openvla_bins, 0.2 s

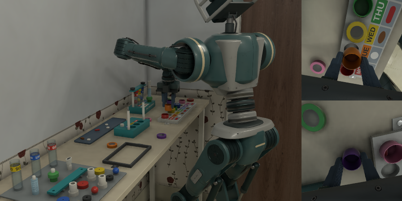R 116 1 2054, 1 97 26, 93 8 -37, 37. L 93 23 1794, 1 97 26, 93 8 -37, 37. Base. Camera 557, -1 -97 -26

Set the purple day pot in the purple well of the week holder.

128 123 127 128 128 128 77 128 134 130 128 128 128 77 128 128 128
